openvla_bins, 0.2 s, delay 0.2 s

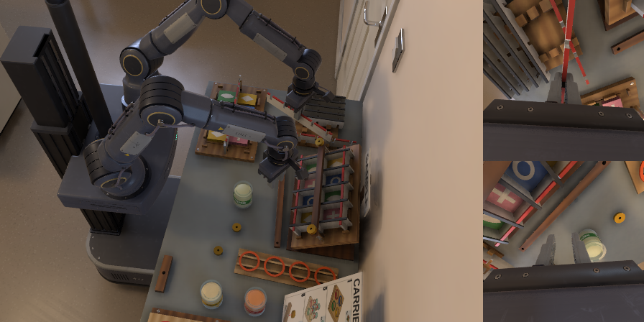R 99 56 1301, -2 55 83, -72 57 -39, 26. L 186 -151 1470, 0 55 83, -66 62 -42, 5. Base. Camera 1245, 1 -55 -83

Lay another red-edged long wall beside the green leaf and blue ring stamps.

128 128 128 128 128 128 61 99 122 132 127 156 169 1 128 128 128
